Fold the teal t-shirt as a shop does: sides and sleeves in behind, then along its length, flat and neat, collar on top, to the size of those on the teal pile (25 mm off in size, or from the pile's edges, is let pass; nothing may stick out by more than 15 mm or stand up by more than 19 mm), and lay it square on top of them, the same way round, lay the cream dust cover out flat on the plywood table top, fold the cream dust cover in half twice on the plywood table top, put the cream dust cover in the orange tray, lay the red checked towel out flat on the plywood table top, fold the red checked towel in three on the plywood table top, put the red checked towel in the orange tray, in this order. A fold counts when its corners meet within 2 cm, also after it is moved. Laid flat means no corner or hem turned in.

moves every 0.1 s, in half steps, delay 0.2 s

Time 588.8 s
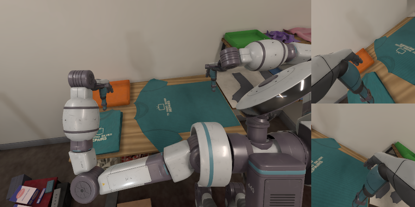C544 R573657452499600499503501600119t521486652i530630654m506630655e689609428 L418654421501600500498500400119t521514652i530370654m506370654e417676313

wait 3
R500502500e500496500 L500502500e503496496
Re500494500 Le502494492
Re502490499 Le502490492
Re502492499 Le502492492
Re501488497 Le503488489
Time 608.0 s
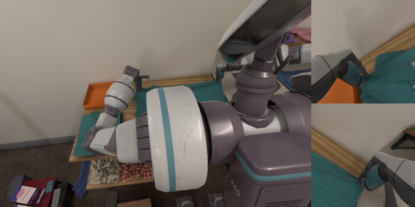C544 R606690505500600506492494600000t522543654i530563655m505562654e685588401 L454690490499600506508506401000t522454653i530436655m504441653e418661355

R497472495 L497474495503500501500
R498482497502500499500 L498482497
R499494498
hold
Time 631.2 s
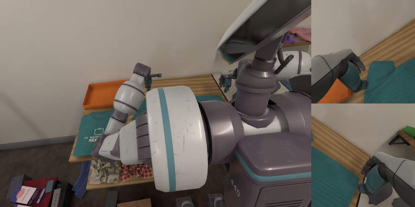C544 R605684469500600499492501600034t521531653i530586654m506585654e700593383 L474681473499600500508500400035t521470653i530415655m506414654e428671352

R503516517 L510514547
R503524517i500501501 L514524554499500498500
R504528519 L515532556
R504530519t500499500 L514536554
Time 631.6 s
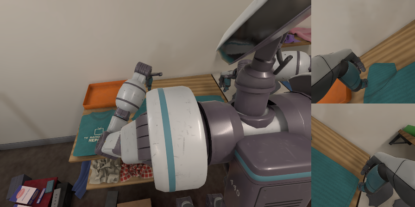C544 R605687472500600499492501600030t522533653i530584654m506584654e699594385 L475684481499600500508500400030t521467653i530417654m506416654e433672358

R501532518503500501500 L512538550
R503536517 L511540544500498500500
R502538515 L511544540
R503538514e487512514 L510544534
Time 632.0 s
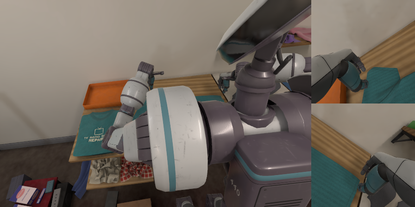C544 R605693476500600500492500600031t521532653i529584655m506584654e697597387 L478692491500600499508499400032t521468653i530416654m506416654e439672365

R501540511e487512514 L508546530
R501542511e488516511 L505550525
R500546509e487522510 L505552520
R499546507e487522510 L505550513
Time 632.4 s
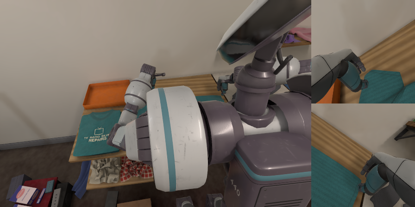C544 R606701479500600500492500600031t521532653i529584655m506584654e694600390 L480701498500600498509498400032t521468653i530416654m506416654e444673368

R500542504e489520509 L503548510
R502536503e492516507 L501540506
R501524502 L500526504
L501512502
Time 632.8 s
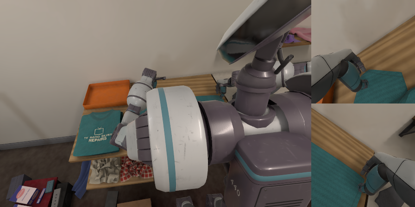C544 R606711480500600500492500600031t521532653i529584655m506584654e692604392 L481711501500600498509498400032t521468653i530416654m506416654e446674368

R500504500
hold
hold
hold
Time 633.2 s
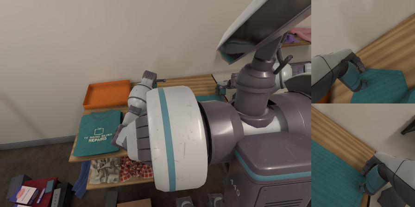C544 R606713480500600500492500600031t521532653i529584655m506584654e692604392 L481714501500600499509499400032t521468653i530416654m506416654e447675367

hold
L500498500
hold
hold
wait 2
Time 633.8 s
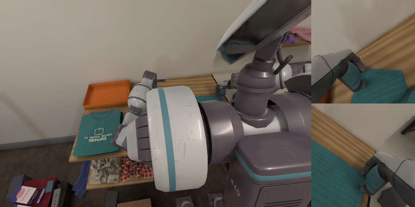C544 R606713480500600500492500600031t521532653i529584655m506584654e692604392 L481714501500600499509499400032t521468653i530416654m506416654e447675367

R500502500 L502502499
R500504500 L502506499
R500508500 L500508500
R500508500 L500508500
R500508500 L500506500
R500506500 L500508500
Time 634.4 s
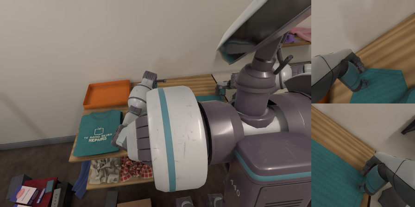C544 R606714480500600500492500600031t521532653i529584655m506584654e691605392 L481715501500600499509499400032t521468653i530416654m506416654e447675367

R500506500 L500508500
R500508500 L500508500
R500508500 L500508500
hold
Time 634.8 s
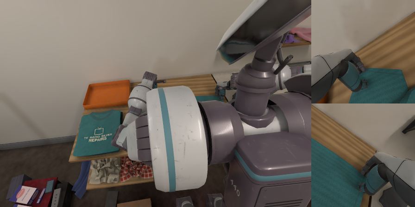C544 R606715480500600500492500600031t521532653i529584655m506584654e691606392 L481716501500600499509499400032t521468653i530416654m506416654e447675367

Rt500499501 Lt500501501
L500510500
Rt501498501 Lt501502501
Li500499500
R501508502
Rt501497500
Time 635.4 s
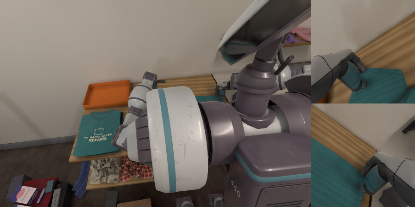C544 R606715480500600500492500600031t521533653i529584655m506584654e691606392 L481716501500600499509499400031t521467653i530415654m506416654e447675367

Rt501501500i500498500m500499500 L500510500500500500500t501499500i500501500m500502500
Rt501505500i500494500m500495500 L500508500t500496500i500504500m500505500
R501506502t500504500
Rt501505500i500494500m500495500 L499506503t501496500i500504500m500505500
R501506502t501505500i500494500m500495500 Lt501495500i500505500m500505500
Ri500494500m500495500 Lt501495500m500505500
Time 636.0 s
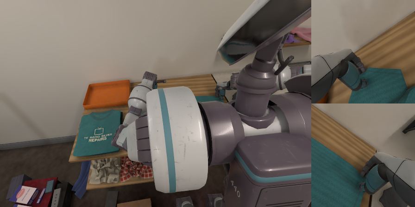C544 R606715480500600500492500600023t521535653i529578655m506579654e691606392 L481716501500600498509498400025t521465653i530419654m506421654e447675367

Rt500505500i500493500m500495500 Lt500495500i500505500m500505500
Rt500506500i500493500m500495500 Lt500494500i500505500m500505500
Rt500506500i500493500m500495500 Lt500494500i500505500m500505500
Rt500507499i500493499m500495500 Lt500493500i500505500m500505500
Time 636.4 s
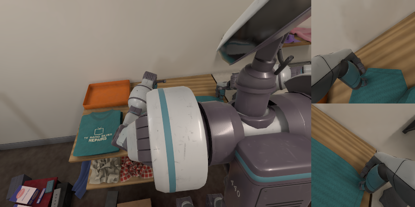C544 R606715480500600500492500600012t521539654i529571655m506573654e691606392 L481716501500600498509498400015t521461654i530425655m506427655e447675367

Rt500507499i500493499m500495500 Lt501493499i500505500m500505500
Rt501507499i500494499m500495500 Lt501492499i500505500m500505500
Rt501501500m500495500 L498510501t501492499i500506500m500505500
Rm500494500 Li500506500m500506500
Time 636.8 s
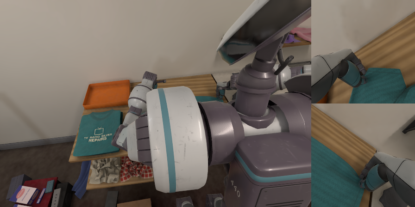C544 R606715480500600500492500600001t521544654i530564655m506567655e691606392 L481716501500600498509498400003t521455654i530431655m506433655e447675367

Rt501504499i500498499m500499499 L498508501t500499499i500507499m500505499
R501508502t502518495i500489496m501495497 Lt501491497i500507497m500503498
Rt504532488i499480491m501491494 Lt503475491i499516493m501507495
Rt505541481i498473487m501488493 L500508500t505462484i499523489m501511494
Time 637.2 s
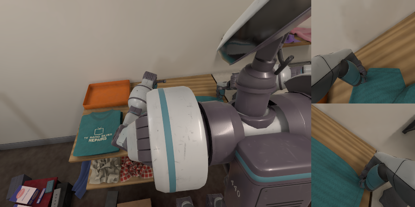C544 R606715480500600500492500600000t521544654i530563655m506564654e691606392 L481716501500600499509499400000t521455654i530435655m506437655e447675367

Rm501489494 Lt505459481i498526487m501512493
Li499527487m501512494
Lt506460481
L498508501
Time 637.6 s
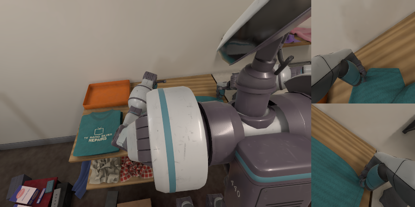C544 R606715480500600500492500600000t521545653i530563655m506561652e691606392 L481716501500600499509499400000t521452653i530435655m506438654e447675367

hold
Rm500491495
hold
R501508502t505540482 L499510503
hold
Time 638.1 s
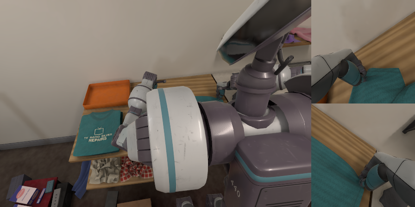C544 R606715480500600500492500600000t521546653i530563655m505560652e691606392 L481716501500600499509499400000t521452654i531435655m508438654e447675367

hold
Rm502491496 L500508500
hold
Ri498472486
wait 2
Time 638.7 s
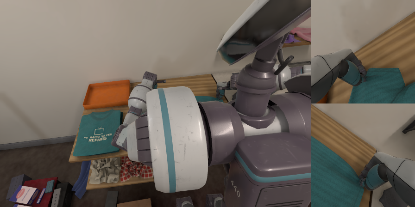C544 R606715480500600500492500600000t521546653i530563655m506560653e691606392 L481716501500600499509499400000t521452654i531435655m508438654e447675367

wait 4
R503502501 L500502500
R503498501 L499494498
R501492502 L500482496
R501484502 L499468494502500499500
R499480498 L501458490
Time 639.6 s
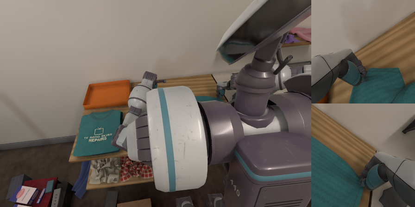C544 R606714480500600500492500600000t521546653i530563655m506560653e691606392 L481714501500600498509498400000t521452654i531435655m508438654e447675367

R500482496 L501456486503500501500
R500486496 L501454481
R503486496 L502456478
R502486495 L501458477
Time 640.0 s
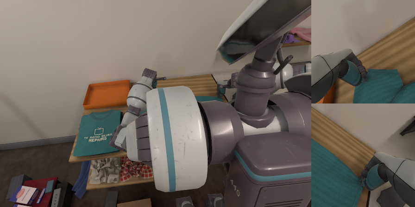C544 R606710480500600500492500600000t521546653i530563655m506560653e692604391 L481705498500600501509501400000t521452654i531435655m508438654e444674366

R501488493 L503460473
R500488491 L502460471
R501488490502500499500 L504460470
R501488490 L503462469502500499500
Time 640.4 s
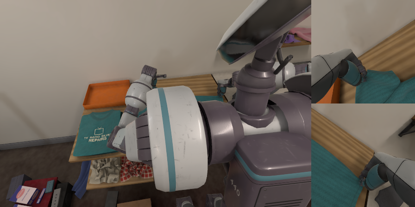C544 R606708478500600500492500600000t521546653i530563655m506560653e694603390 L482696493500600501509501400000t521452654i531435655m508438654e442674364

R500488488503500501500 L503464464
R500486488503500501500 L503464464503502501500
R502488487504500500500e509492491 L504466461503500501500
R502490487 L503470460503500501500
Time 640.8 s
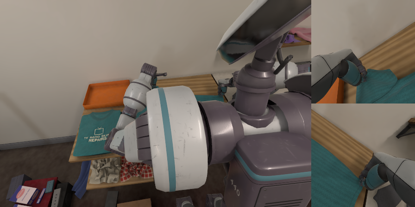C544 R606705476500600502492498600000t521546653i530563655m506560653e696602387 L482688486500600503508503400000t521452654i531435655m508438654e439674361

R501490486504500500500 L504472459503500501500
R501490486 L504474459503500501500e479498475
R500494484505500502500 L505480456504500500500e480500472
R503494485505500502500 L502482455504500500500
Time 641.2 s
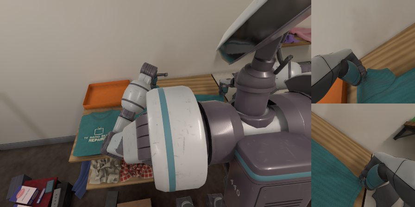C544 R606702474500600505492495600000t521546653i530563655m506560653e697601385 L483682478499600506508506401000t521452654i531435655m508438654e435675356

R501496481505500502500 L503484452504500500500
R501492481507500501500 L505484451504500500500
R502496478507500501500 L505486451505500502500
R502498478 L504490454505500502500
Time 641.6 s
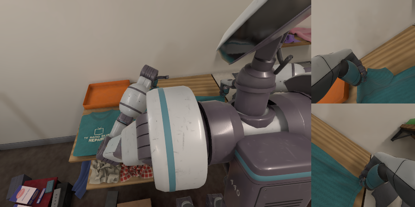C544 R607701471499600510492490599000t521546653i530563655m506560653e700602382 L484678469499600510509510401000t521452654i531435655m508438654e432676348

R500498484504500500500 L503492460504500500500
R500498488504500500500 L503496469
R501500490 L502498478502500499500
L501498490
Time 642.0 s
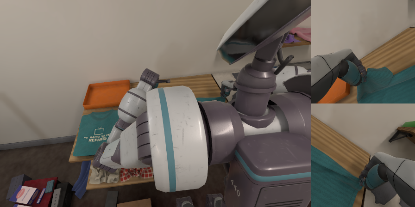C544 R607700467499599513492487599000t521546653i530563655m506560653e701603379 L484676460499599513509513401000t521452654i531435655m508438654e429677341

hold
L500502500
hold
hold
hold
